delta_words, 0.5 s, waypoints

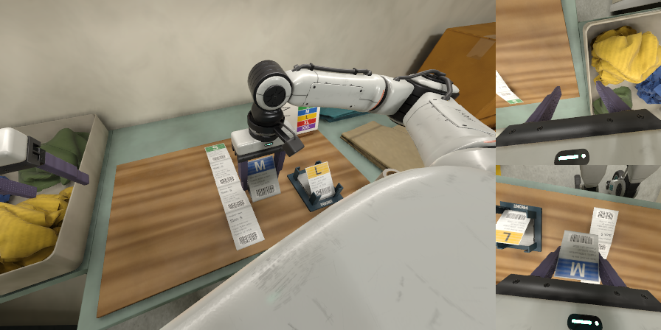R 32 396 290, -1 100 0, -94 -1 -35, 78. L -412 323 223, -11 94 32, -94 0 -34, 88. Camera 502, 0 76 66, 100 0 0

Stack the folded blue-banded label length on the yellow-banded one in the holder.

R right 155 up 18 away 35 tipaway 0 close 3 L right 0 tipaway 0
